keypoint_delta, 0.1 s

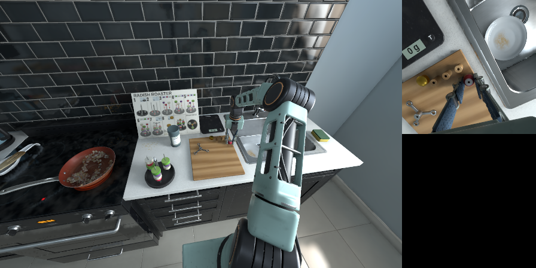R 186 634 640, -1 100 0, 99 1 -11, 27. Base. Camera 670, 0 67 74, 100 0 0

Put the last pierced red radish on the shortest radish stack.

R500493500504500500496500500 B500500500
